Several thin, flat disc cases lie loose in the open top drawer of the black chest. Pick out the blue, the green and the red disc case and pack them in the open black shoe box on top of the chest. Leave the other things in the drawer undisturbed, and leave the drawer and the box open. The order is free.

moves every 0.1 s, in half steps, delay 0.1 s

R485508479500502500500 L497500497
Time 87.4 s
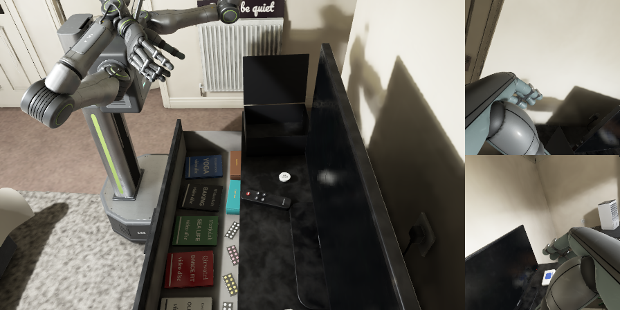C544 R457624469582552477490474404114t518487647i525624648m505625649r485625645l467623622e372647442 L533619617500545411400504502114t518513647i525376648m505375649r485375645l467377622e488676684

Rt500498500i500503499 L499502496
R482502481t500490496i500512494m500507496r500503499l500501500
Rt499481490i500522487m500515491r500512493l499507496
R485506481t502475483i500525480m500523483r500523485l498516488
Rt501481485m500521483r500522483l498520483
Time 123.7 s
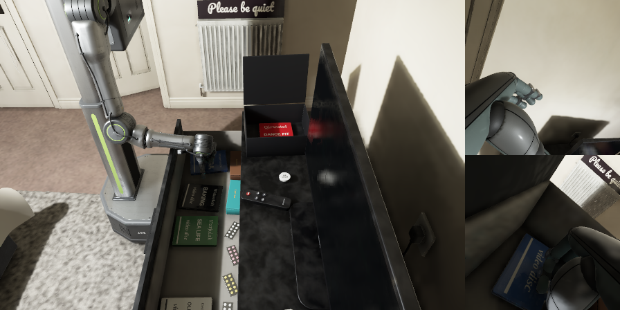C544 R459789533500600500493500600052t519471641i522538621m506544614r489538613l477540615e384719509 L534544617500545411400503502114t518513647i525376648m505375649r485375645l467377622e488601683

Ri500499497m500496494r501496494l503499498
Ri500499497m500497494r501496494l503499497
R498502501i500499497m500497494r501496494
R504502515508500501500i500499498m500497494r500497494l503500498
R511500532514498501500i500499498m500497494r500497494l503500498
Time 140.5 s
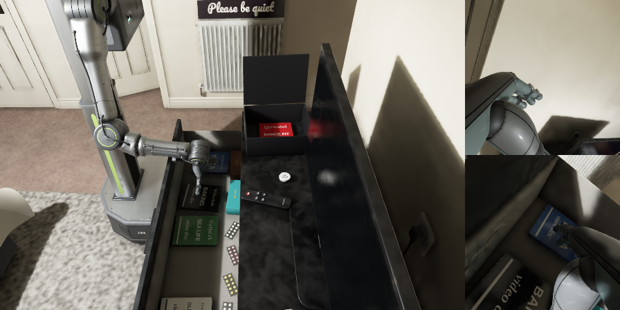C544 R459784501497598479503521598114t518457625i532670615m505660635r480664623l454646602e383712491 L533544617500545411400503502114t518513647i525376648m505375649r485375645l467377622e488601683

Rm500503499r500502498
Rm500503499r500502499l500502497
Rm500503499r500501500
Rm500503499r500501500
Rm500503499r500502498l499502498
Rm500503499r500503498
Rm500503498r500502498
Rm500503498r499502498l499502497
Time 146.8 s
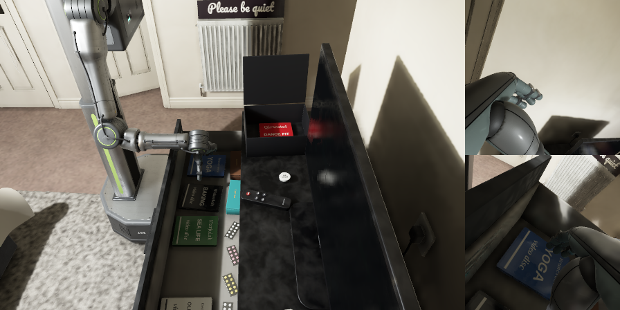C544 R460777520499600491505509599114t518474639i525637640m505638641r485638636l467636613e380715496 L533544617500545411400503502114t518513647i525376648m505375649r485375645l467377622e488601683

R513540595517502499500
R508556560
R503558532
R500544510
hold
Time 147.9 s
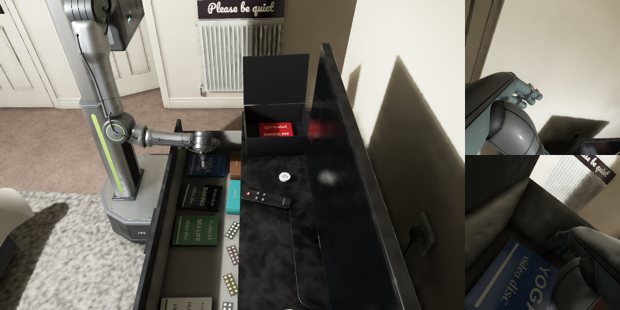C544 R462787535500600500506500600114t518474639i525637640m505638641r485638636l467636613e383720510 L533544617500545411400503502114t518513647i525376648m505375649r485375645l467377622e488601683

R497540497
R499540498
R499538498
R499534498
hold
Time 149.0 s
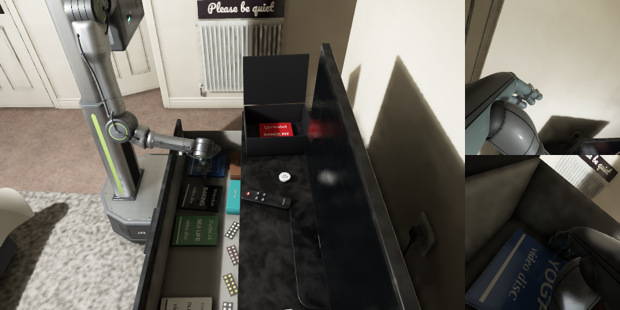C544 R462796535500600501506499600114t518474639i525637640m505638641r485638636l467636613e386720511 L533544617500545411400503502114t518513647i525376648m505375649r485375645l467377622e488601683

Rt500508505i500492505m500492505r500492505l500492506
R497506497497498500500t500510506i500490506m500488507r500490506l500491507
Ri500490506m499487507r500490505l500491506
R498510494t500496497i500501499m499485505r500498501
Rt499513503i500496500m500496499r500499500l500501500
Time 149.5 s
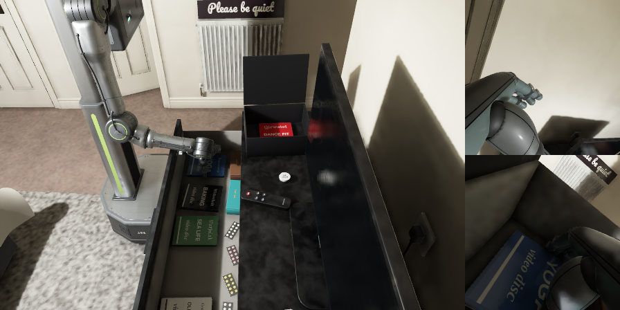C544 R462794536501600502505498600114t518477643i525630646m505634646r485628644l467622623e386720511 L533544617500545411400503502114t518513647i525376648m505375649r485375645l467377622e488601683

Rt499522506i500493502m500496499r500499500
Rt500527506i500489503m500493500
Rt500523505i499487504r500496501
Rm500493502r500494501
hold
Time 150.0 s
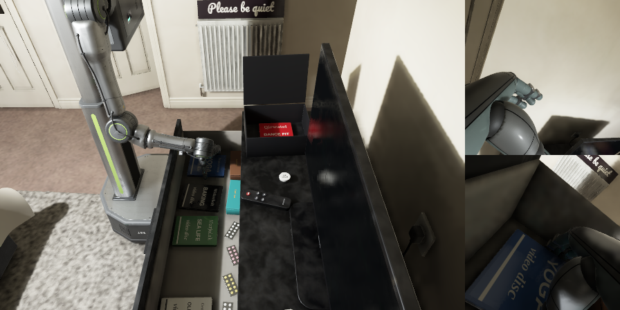C544 R462795535501600501505499600114t518482644i525631645m505632644r485630642l467622623e386720511 L533544617500545411400503502114t518513647i525376648m505375649r485375645l467377622e488601683

Rr500495501
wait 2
R496486495
R498458494497502500500
R500418487498506494500t498520505i500485505r501496501
R503386479497510487500
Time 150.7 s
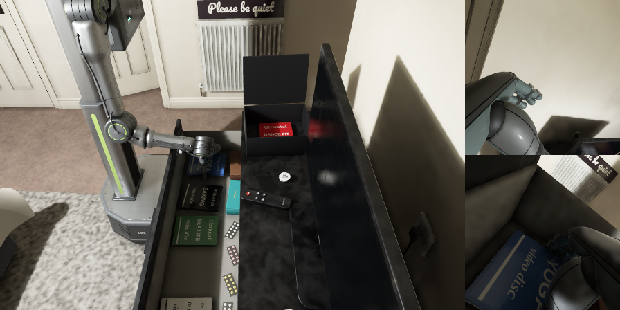C544 R462791535501600500506500600114t519482644i525631645m505631645r485630642l467622623e385720510 L534544617500545411400503502114t518513647i525376648m505375649r485375645l467377622e488601683

R505366475496518480500
R510358474497524471500
R514358476498530466500
R515360474499532464500t500522505i500487504m500497501
R518362475501536463500
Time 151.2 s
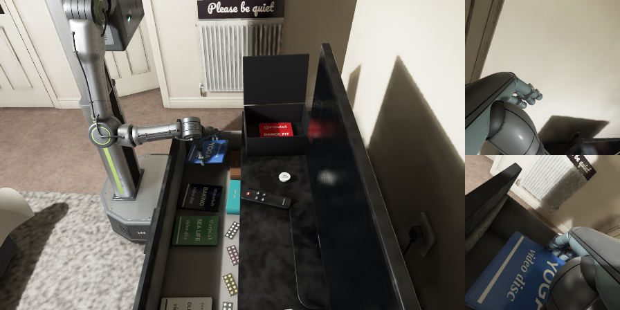C544 R466762530519598496523500597114t517481644i525630645m505630646r485630642l467622623e371716498 L533544617500545411400503502114t518513647i525376648m505375649r485375645l467377622e488601683

R522364474504538463500
R526364471506542466500
R530364467507542471500
R540364464511544475500
R552368460512546480500
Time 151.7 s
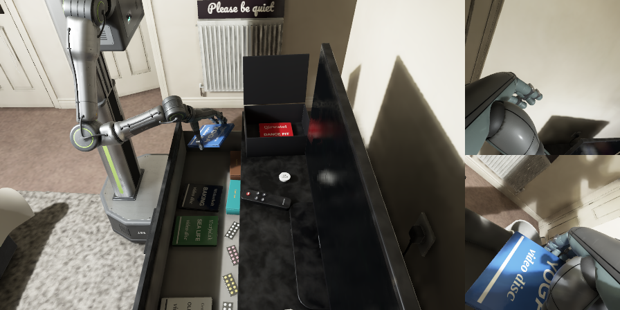C544 R472737525536593491546491589114t517481644i525630645m505631646r485630642l467622623e363710487 L533544617500545411400503502114t518513647i525376648m505375649r485375645l467377622e488601683

R568376457514548483500
R584388454515548487500
R602400455515548493500t501521505i499486504m500497500
R614410456517548499500
R623420464518548503500
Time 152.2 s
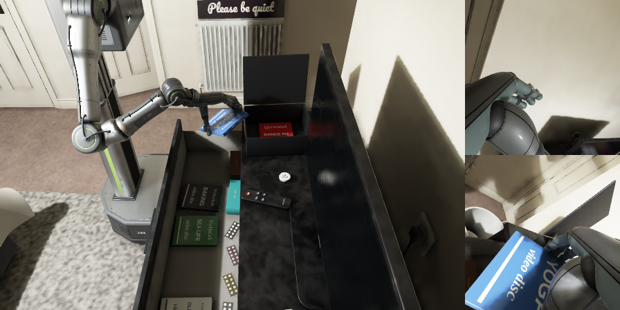C544 R487713517540591487570479568114t518481644i525630645m505630646r485630642l467622623e373702473 L533544617500545411400503502114t518513647i525376648m505375649r485375645l467377622e488601683

R626430471519548508500
R628440483519546513500
R627448494520544518500
R625458504518542522500
R620466513519540523500
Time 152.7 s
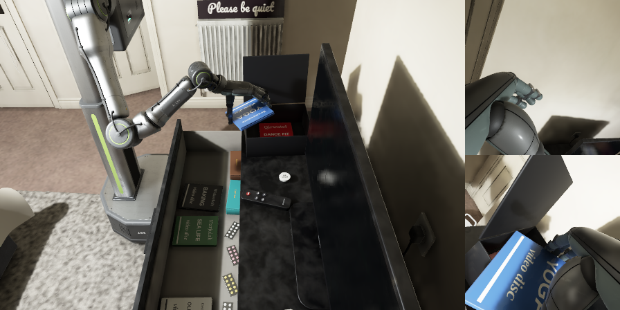C544 R514700513526596489591479536114t518481644i525630645m505630645r485630642l467622623e409698478 L533544617500545411400503502114t518513647i525376648m505375649r485375645l467377622e488601683

R613476518519540526500
R607486520519538529500
R598512525517536530500
R585538528514532527500
R557558523509522521500
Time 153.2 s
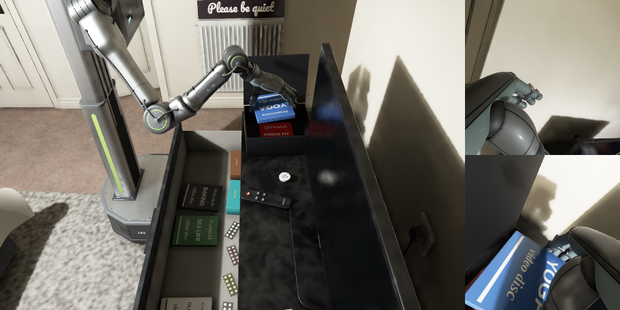C544 R533698516507600497599494511114t518481644i525630645m505630645r485630642l467622623e432693489 L533544617500545411400503502114t518513647i525376648m505375649r485375645l467377622e488601683

R531564513
R509550505
hold
Rr500495502
hold
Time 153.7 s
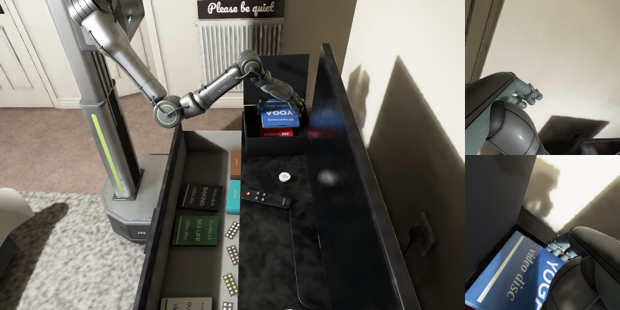C544 R539707519499600500600501503114t518481644i525630645m505630645r485630642l467622623e438694499 L533544617500545411400503502114t518513647i525376648m505375649r485375645l467377622e488601683

hold
hold
R502526496
R502548496
R501572494502502499500
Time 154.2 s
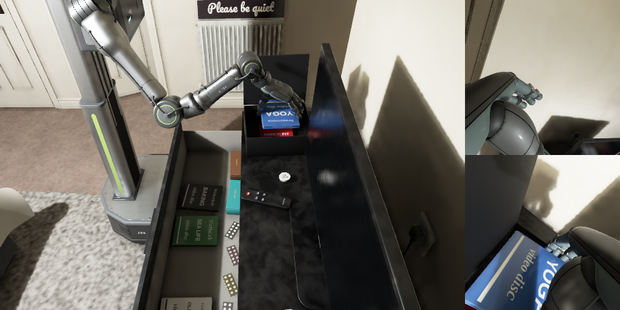C544 R539709519499600500600501504114t518481644i525630645m505630645r485630643l467622623e438694499 L533544617500545411400503502114t518513647i525376648m505375649r485375645l467377622e488601683

R499584496
R497590497
R499590498
R499578498499500498500
R497568497
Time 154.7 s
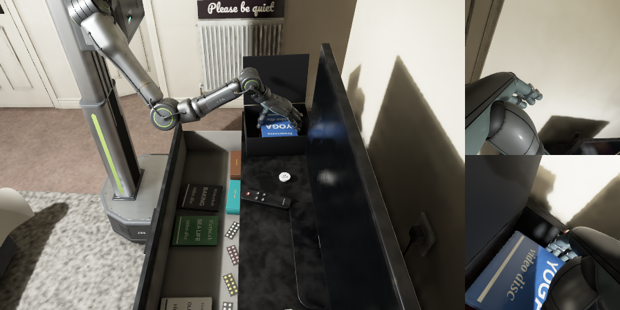C544 R539727519500600500600500503114t518481644i525630645m505630645r485629643l467622623e432700504 L533544617500545411400503502114t518513647i525376648m505375649r485375645l467377622e488601683

R497554497
R497542497
R497528497
hold
Rt499521504m500498500r500494502
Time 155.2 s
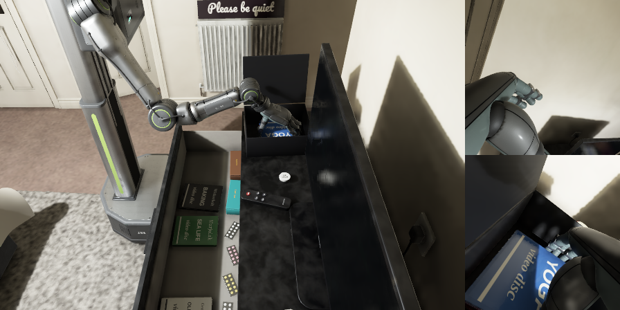C544 R539734519500600500600500503114t518481644i525630645m505630645r485629643l467622623e430703506 L533544617500545411400503502114t518513647i525376648m505375649r485375645l467377622e488601683

hold
hold
Rt499509503i500492503m500498501r500497501l500501500
Rt500499500i500499500m500499500r500499500
Rt500499500i500499500m500500499r500500499
R497504497t500500499i500501499m500501499r500501499
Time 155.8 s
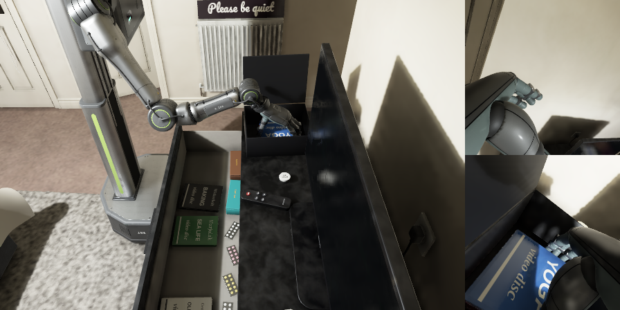C544 R539734519500600500600500503114t518479644i525631645m505631645r485630643l467623623e430703506 L533544617500545411400503502114t518513647i525376648m505375649r485375645l467377622e488601683

Rt500500499m500502499r500501499l500501500
Ri500501499m500502499r500502499l500501499
Rt498495497i500505497m500505497r500505497l500504497
R499502498t498494496i500507495m500506496r500507495l500509494
Rt499496497i500504497m500504498l500510494
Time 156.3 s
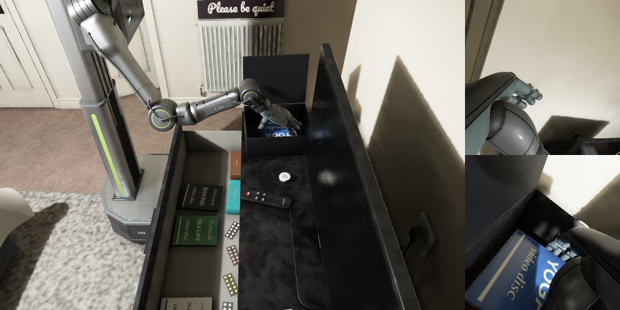C544 R539735519500600500600500503114t518476641i525635642m505635642r484634640l467623622e430703506 L533544617500545411400503502114t518513647i525376648m505375649r485375645l467377622e488601683

Rt501499499m500501500r501503498
Rl500506496
Rl499505496
hold
hold
R497478497
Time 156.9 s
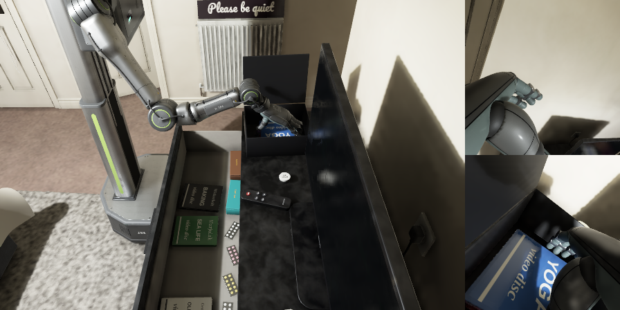C544 R539735519500600500600500503114t518474639i525638640m505637641r485639636l467634615e430703506 L533544617500545411400503502114t518513647i525376648m505375649r485375645l467377622e488601683

R497450497
R496414493500502497500
R490390485499506493500
R476382471497516484500
R461386459495524475500
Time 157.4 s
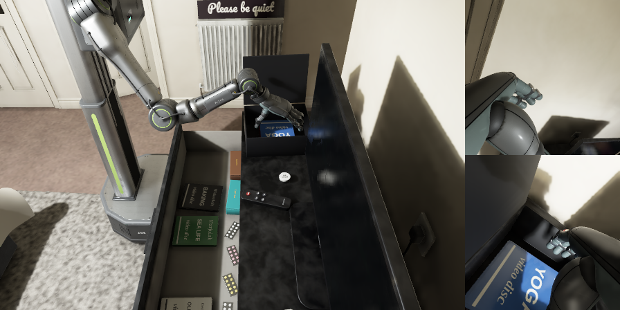C544 R538718518504600499600496500114t518474639i525638640m505637641r485639636l467634615e432700501 L533544617500545411400503502114t518513647i525376648m505375649r485375645l467377622e488601683

R446408446496530470500
R433430441496534467500
R425456434498536466500
R420476431498538466500
R416498426497540468500
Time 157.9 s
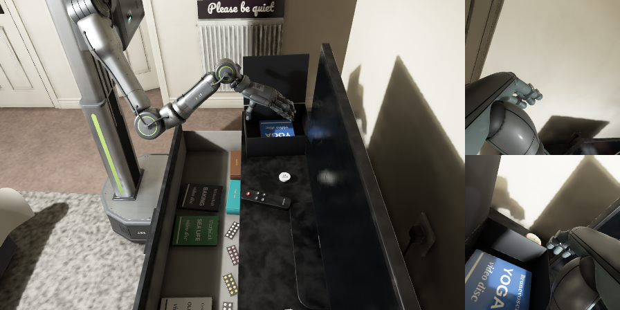C544 R527704507525597493594474478114t518474639i525638640m505637641r485639636l467634615e416704492 L533544617500545411400503502114t518513647i525376648m505375649r485375645l467377622e488601683

R414516423500542472500
R410534419502544475500
R407548416502546477500
R406562414503548482500
R405572413506548485500
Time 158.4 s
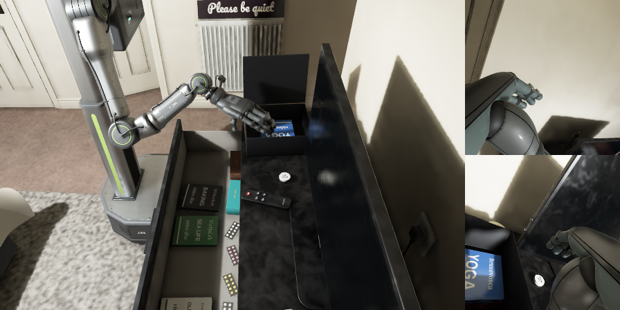C544 R512708493537592486579460454114t518474639i525638640m505637641r485639636l467634615e397709489 L533544617500545411400503502114t518513647i525376648m505375649r485375645l467377622e488601683

R405580413507548489500
R406584411508548491500
R409588414509548495500
R410590416512548498500
R411594417514548501500
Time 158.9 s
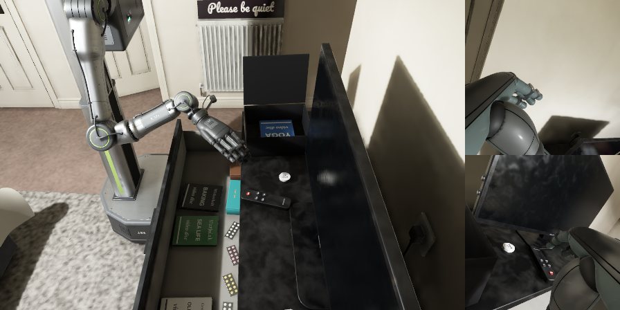C544 R492725474537590478555460426114t518474639i525638640m505637641r485639636l467634615e374712489 L533544617500545411400503502114t518513647i525376648m505375649r485375645l467377622e488601683

R413596419515548506500
R414598421518546509500
R418600425519546513500
R422600430520544515500
R425600434522542518500
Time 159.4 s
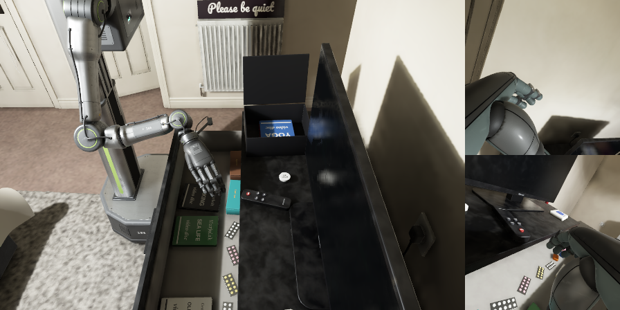C544 R475744460525595480530473408114t518474639i525638640m505637641r485639636l467634615e366710486 L533544617500545411400503502114t518513647i525376648m505375649r485375645l467377622e488601683

R429602439525540521500
R433604444526538522500
R437612448525536524500
R441620453525534524500
R453628461521528519500
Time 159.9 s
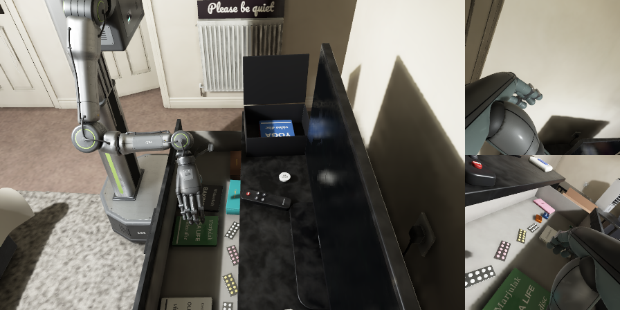C544 R461765449507599493507492401114t518474639i525638640m505637641r485639636l467634615e368708482 L533544617500545411400503502114t518513647i525376648m505375649r485375645l467377622e488601683

R463628471516520516500
R478612482510512510500
R488590492
R495556497
R496532498
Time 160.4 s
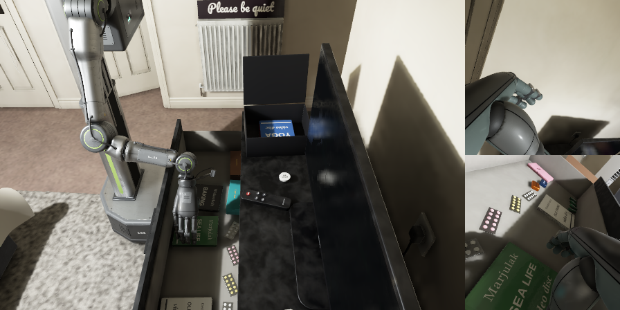C544 R457784446500600500498500400114t518474639i525638640m505637641r485639636l467634615e374709485 L533544617500545411400503502114t518513647i525376648m505375649r485375645l467377622e488601683

hold
hold
hold
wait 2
R500518500
R500532503500498500500
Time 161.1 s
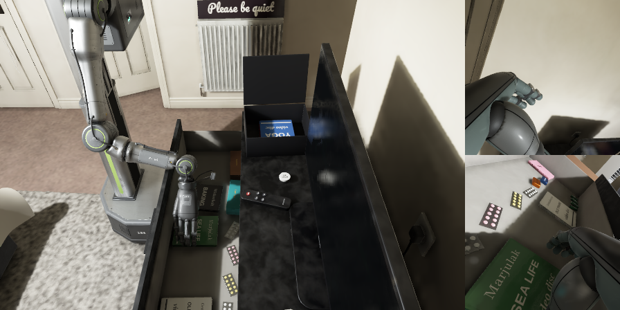C544 R456787446500600500498500400114t518474639i525638640m505637641r485639636l467634615e375710486 L533544617500545411400503502114t518513647i525376648m505375649r485375645l467377622e488601683

R500542503
R500542503
R500540500
R499536498
hold
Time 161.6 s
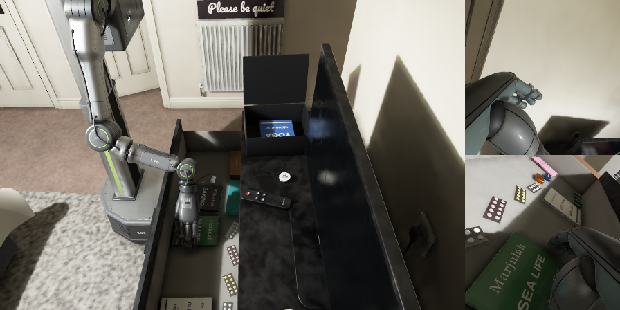C544 R456794447500600500498500400114t518474639i525638640m505637641r485639636l467634615e377712489 L533544617500545411400503502114t518513647i525376648m505375649r485375645l467377622e488601683

R499516498
hold
hold
hold
hold
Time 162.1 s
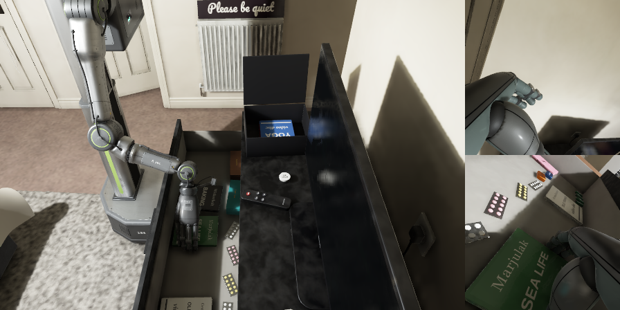C544 R456795447500600500498500400114t518474639i525638640m505638641r485639636l467634615e378712490 L533544617500545411400503502114t518513647i525376648m505375649r485375645l467377622e488601683

hold
R500506497
R500508497
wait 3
Rt500504502i500497502m500497502r500496503l500497503
Rt500507504i500493505m500493505r500493505l500493505
Rt500510506i500490506m500490507r500490506l500491506
Rt500510506i500489507m500487507r500490505l500491506
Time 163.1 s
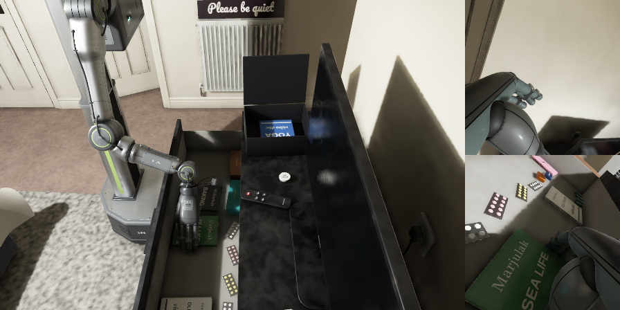C544 R457795447500600499498499400114t518477641i525635642m504637642r485635639l467630618e378712490 L533544617500545411400503502114t518513647i525376648m505375649r485375645l467377622e488601683

Rt500506503i500499501m501484505l500496503
Rt500509502i500497501m501495500r500499500l500499500
Rt500518504i500493501m501495499r500499500
Rt500524505i500489503m500494500r500497501
Rm500492502
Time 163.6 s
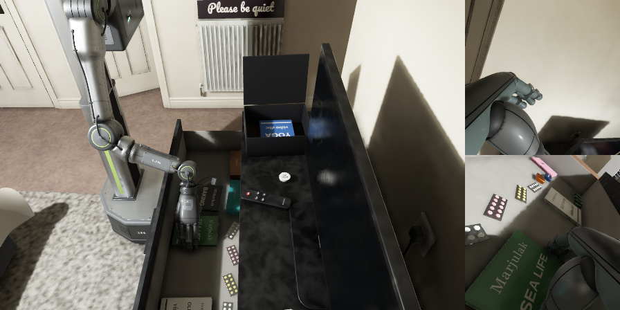C544 R457795446500600498498498400114t518480643i525631645m504634645r485630643l467620624e378712490 L533544617500545411400503502114t518513647i525376648m505375649r485375645l467377622e488601683

Ri500489504
Rt501520504i500487504r500495501
Rr500494502
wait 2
R497490500
R499464498
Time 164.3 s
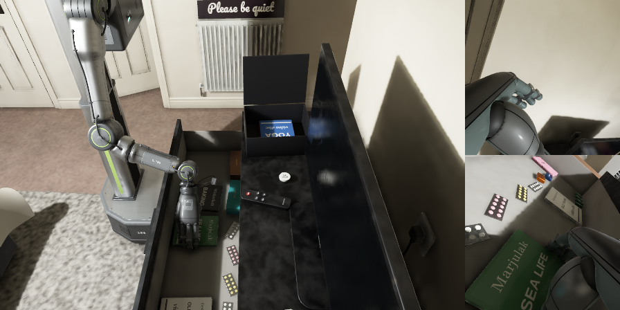C544 R457795447500600499499499400114t518483644i525631645m504633645r485631643l468619624e378712490 L533544617500545411400503502114t518513647i525376648m505375649r485375645l467377622e488601683

R507426502497496497500t499517503i500485504r501493502
R518392506494492492500
R523374515486484486500
R526366522482478481500t497517504
R528368528477474478500
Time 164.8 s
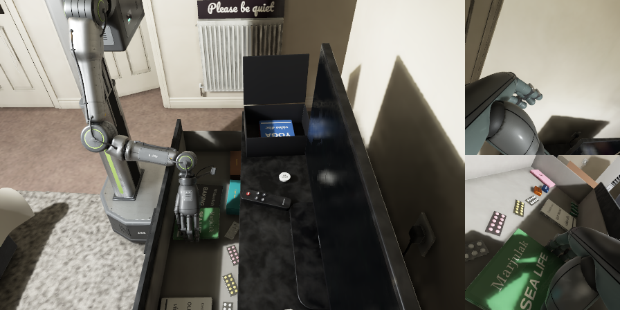C544 R459780448503600496502496400114t520483645i525631644m504631645r485631643l468619624e372710486 L533544617500545411400503502114t518513647i525376648m505375649r485375645l467377622e488601683

R529368533474470478500
R532372539474466478500
R531374544474464478500
R535376549475460479500
R539378554478460482500
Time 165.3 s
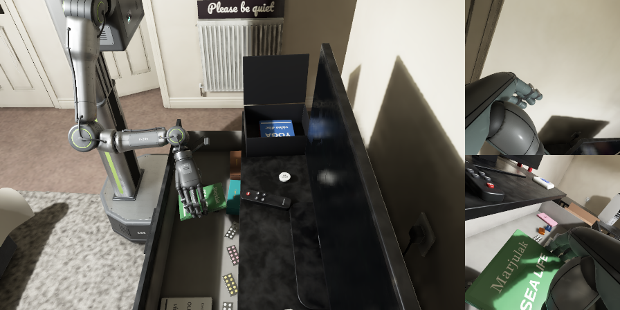C544 R466753454520596482520478405114t518482644i525630645m504631646r486630643l468619624e362709485 L533544617500545411400503502114t518513647i525376648m505375649r485375645l467377622e488601683

R545380558479458487500
R552386561481456490500
R558392564484456493500
R565396566485454494500
R571402571487454497500
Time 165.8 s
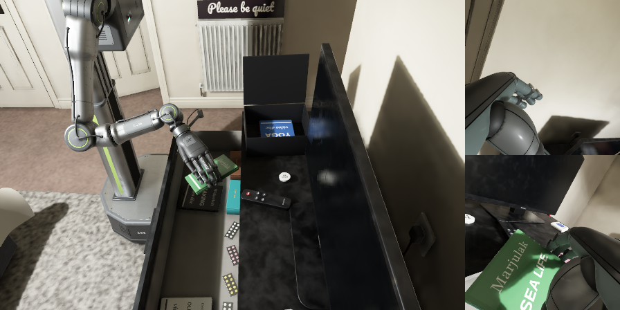C544 R477727467536590476546461420114t518482644i525630645m504630646r486630643l468619624e362708484 L533544617500545411400503502114t518513647i525376648m505375649r485375645l467377622e488601683

R577408574488454502500
R584416576491454505500
R590426578491454508500
R598436578493454511500
R603444581493454514500m500497500r501495501
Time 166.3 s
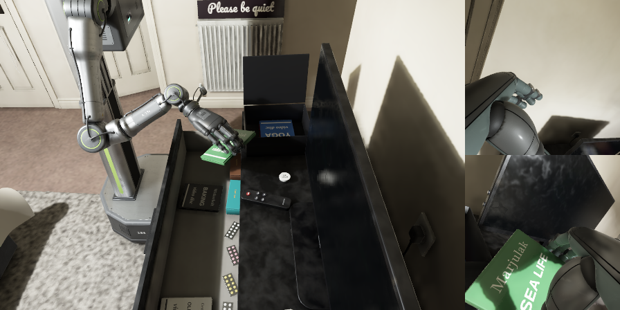C544 R494710483540590481569457442114t518482644i525630645m504630646r486630643l468619624e379708483 L533544617500545411400503502114t518513647i525376648m505375649r485375645l467377622e488601683

R607450580497454518500
R607454580498454520500
R605458577499456524500
R601464572502458527500
R597472571501460530500
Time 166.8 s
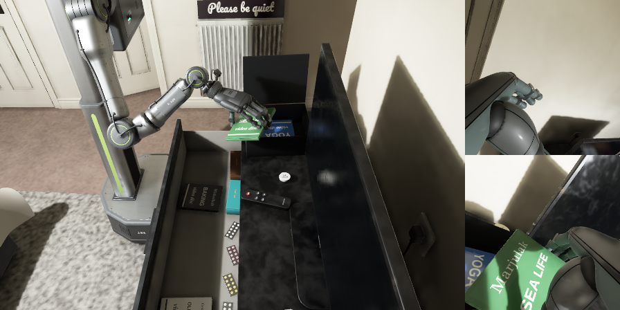C544 R513701498533594489587465465114t518482644i525630645m504631645r486630643l468619624e401705485 L533544617500545411400503502114t518513647i525376648m505375649r485375645l467377622e488601683

R592478567503460532500
R586486564504462533500
R581494560505464532500
R574518556505466532500
R563544549504470527500
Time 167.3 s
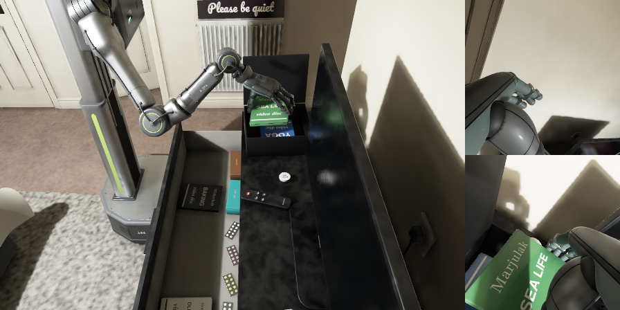C544 R531697512513599496599487489114t518482644i525630645m504631645r486630643l468619624e429696491 L533544617500545411400503502114t518513647i525376648m505375649r485375645l467377622e488601683

R542560533504478520500
R522564518
R507548505
Rt498519504i500485505r500496501
hold
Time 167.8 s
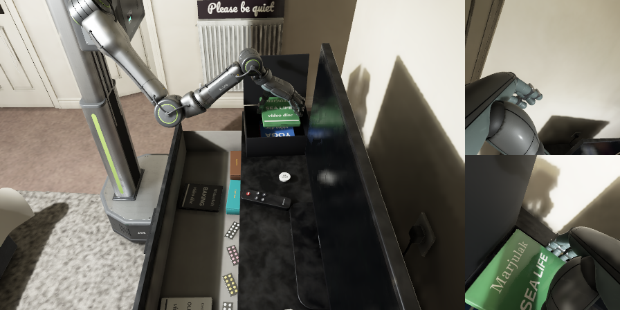C544 R539706519499600500600501504114t518482644i525630645m504631645r486630643l467619624e439693499 L534544617500545411400503502114t518513647i525376648m505375649r485375645l467377622e488601683

hold
hold
hold
hold
hold
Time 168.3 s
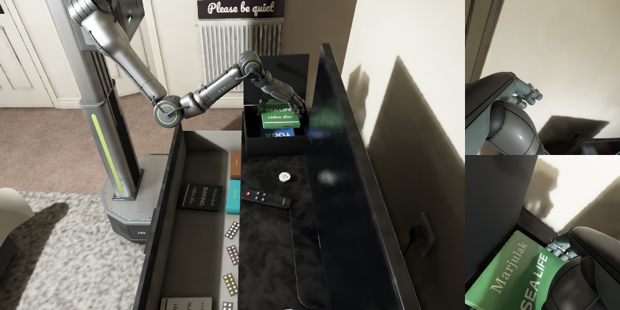C544 R539708520500600500600501504114t517482644i525630645m504631645r486630642l467620624e438694499 L533544617500545411400503502114t518513647i525376648m505375649r485375645l467377622e488601683

R496498495t500518503i499485504
hold
R496498495
hold
Rt498515503i500482505m500495501
hold
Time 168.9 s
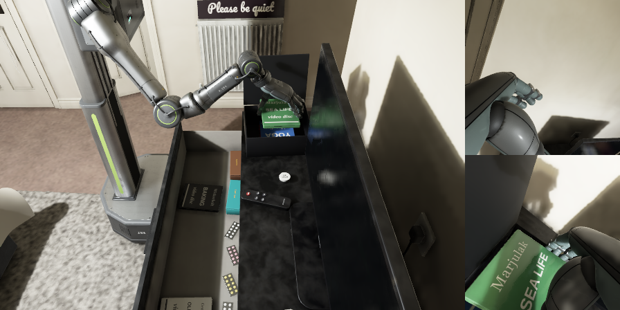C544 R539707519500600500600500503114t519483645i525631645m504631645r486631642l467620624e438694499 L533544617500545411400503502114t518513647i525376648m505375649r485375645l467377622e488601683

hold
R498522494
R499542493
R498564494
R499574496
R497580497502502499500
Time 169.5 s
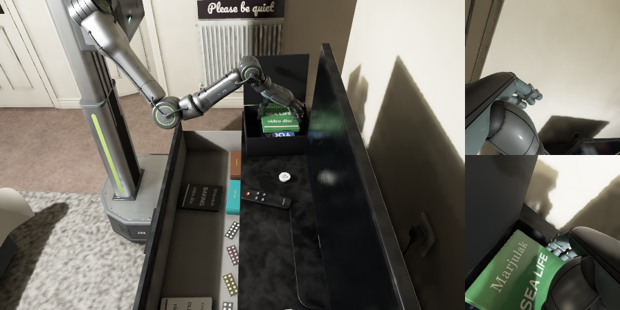C544 R539715519499600500600501503114t519483644i525631645m504631645r486631642l467620624e436697501 L533544617500545411400503502114t518513647i525376648m505375649r485375645l467377622e488601683

R497578497
R497568497
R497558497t497516503m501495501
R497546497
R497536497
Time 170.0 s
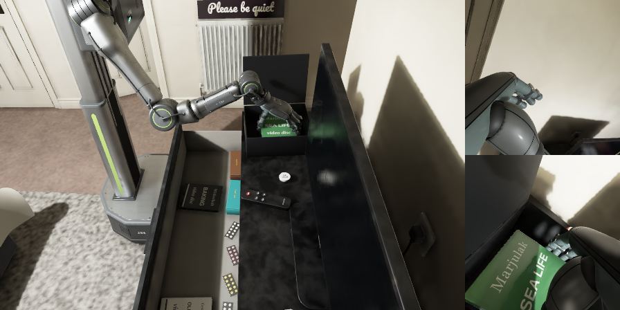C544 R539728519500600500600500503114t518483644i525631645m505631645r486631642l467620624e432701504 L533544617500545411400503502114t518513647i525376648m505375649r485375645l467377622e488601683

R497524497
hold
hold
hold
hold
Rt499507502i500491503m500498501r500497501l500502499
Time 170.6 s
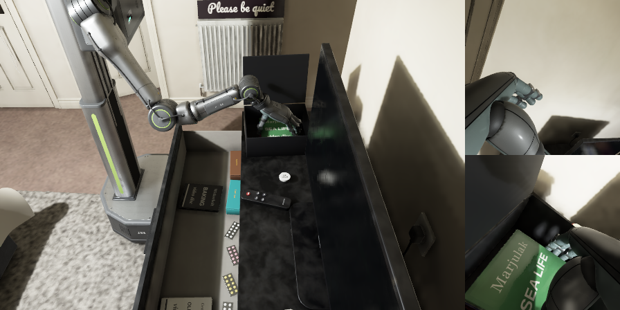C544 R539731519500600500600500503114t518483644i525631645m505631645r486631642l467620624e431702504 L533544617500545411400503502114t518513647i525376648m505375649r485375645l467377622e488601683

Rt499500500i500500501m500500501r500500501l500500501
Rt500500499i500501500m500501500r500501500l500501500
Rt500500499i500500499m500501498r500501499
Rt500500499i500501498m500501498l500502499
Rt500499500i500501499m500502499r500501498
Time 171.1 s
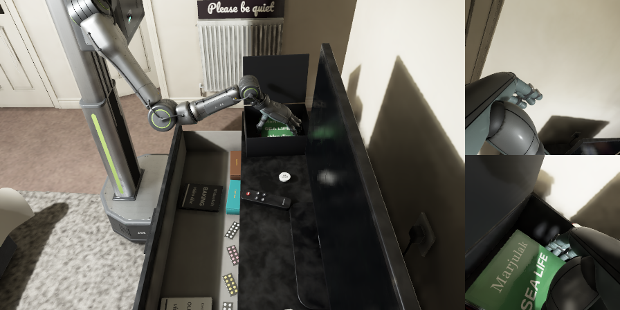C544 R539731519500600500600500502114t518481643i525633644m505633644r486632642l467621623e431702504 L533544617500545411400503502114t518513647i525376648m505375649r485375645l467377622e488601683

Rt498495497i500505497m500505497r500505496l500502499
Rt499493496i500504497m500505497r500507495l500506496
Rt499495497m500503498r500505497l500508495
Rt501498499l500508494
Rl499508494
